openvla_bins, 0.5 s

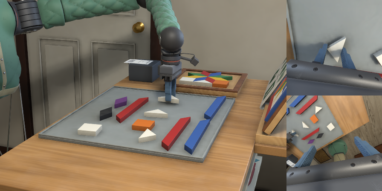R -165 -293 1162, 0 96 29, -63 22 -74, 110. L 99 1 1608, 0 96 29, -37 27 -89, 39. Camera 508, 0 -96 -29

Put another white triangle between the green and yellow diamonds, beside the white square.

128 128 128 128 128 128 255 142 82 164 127 185 138 71
